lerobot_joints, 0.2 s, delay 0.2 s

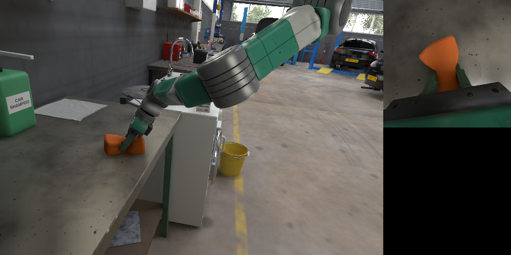R joints -55 66 115 101 -27 -65 97, 533 23 903, 51 14 -85, 26 -97 -1, 38. Torso joints 301. Base. Camera 217 728 1298, 11 -92 -38, -98 -16 9
{"j1.pos": -54.6, "j2.pos": 66.2, "j3.pos": 115.1, "j4.pos": 100.6, "j5.pos": -27.2, "j6.pos": -65.2, "j7.pos": 96.6, "grip.pos": 34, "t1.pos": 300.7, "forward.pos": 0.0, "left.pos": 0.0, "turn_left.pos": 0.0}

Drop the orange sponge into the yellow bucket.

{"j1.pos": -47.0, "j2.pos": 63.2, "j3.pos": 112.7, "j4.pos": 99.5, "j5.pos": -25.9, "j6.pos": -70.3, "j7.pos": 92.7, "grip.pos": 33, "t1.pos": 300.5, "forward.pos": 0.0, "left.pos": 0.0, "turn_left.pos": 0.0}
